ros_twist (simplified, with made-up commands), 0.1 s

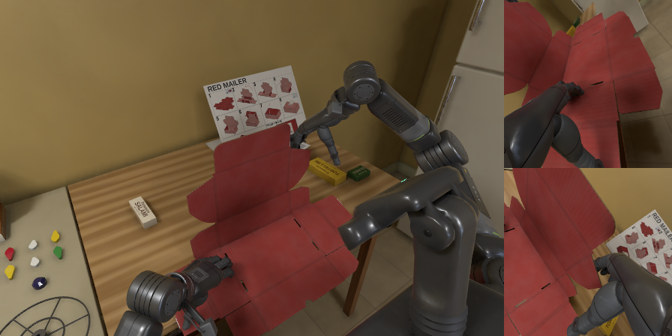R 516 -157 1063, -12 -5 -99, 90 41 -13, 96, tips 15 -13 123, 21 109 123, 4 107 125, -13 108 121, -28 105 102. L 438 201 845, 19 -5 -98, -36 92 -11, 96, tips 17 30 112, 21 -118 116, 5 -125 113, -13 -123 111, -28 -118 91. Base. Camera 31 328 1496, 70 -43 -57, -53 -85 -2

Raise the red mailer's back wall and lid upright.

right_twist: {linear: {x: -0.129, y: -0.036, z: -0.010}, angular: {x: 0.03, y: -0.03, z: 0.77}}
right_gripper: {position: 0.096}
right_thumb: {thumb_x: 0.000, thumb_y: 0.000, thumb_z: 0.000}
right_index: {index_x: 0.000, index_y: 0.000, index_z: 0.000}
right_middle: {middle_x: 0.000, middle_y: 0.000, middle_z: 0.000}
right_ring: {ring_x: 0.000, ring_y: 0.000, ring_z: 0.000}
right_little: {little_x: 0.000, little_y: 0.000, little_z: 0.000}
left_twist: {linear: {x: 0.000, y: 0.000, z: 0.000}, angular: {x: 0.00, y: 0.00, z: 0.00}}
left_gripper: {position: 0.096}
left_thumb: {thumb_x: -0.007, thumb_y: 0.020, thumb_z: -0.015}
left_index: {index_x: 0.001, index_y: -0.015, index_z: -0.007}
left_middle: {middle_x: 0.002, middle_y: -0.003, middle_z: -0.010}
left_ring: {ring_x: 0.000, ring_y: 0.000, ring_z: 0.000}
left_little: {little_x: 0.000, little_y: 0.000, little_z: 0.000}
cmd_vel: {linear: {x: 0.000, y: 0.000}, angular: {z: 0.00}}
